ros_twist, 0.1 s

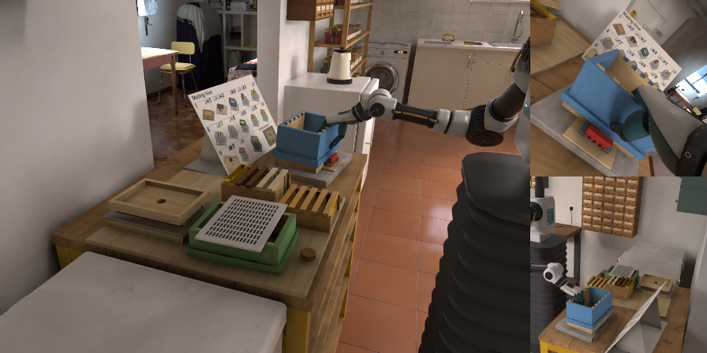R 523 -470 97, 27 0 -96, 96 2 27, 8, tips 15 33 124, 21 58 125, 4 56 125, -11 54 122, -28 55 109. Base. Camera 278 833 572, 31 -85 -42, -94 -35 1

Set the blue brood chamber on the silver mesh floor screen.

twist: {linear: {x: 0.004, y: 0.003, z: -0.003}, angular: {x: 0.03, y: 0.19, z: 0.01}}
gripper: {position: 0.000}
thumb: {thumb_x: 0.000, thumb_y: 0.000, thumb_z: 0.000}
index: {index_x: 0.000, index_y: 0.000, index_z: 0.000}
middle: {middle_x: 0.000, middle_y: 0.000, middle_z: 0.000}
ring: {ring_x: 0.000, ring_y: 0.000, ring_z: 0.000}
little: {little_x: 0.000, little_y: 0.000, little_z: 0.000}
cmd_vel: {linear: {x: 0.000, y: 0.000}, angular: {z: 0.00}}
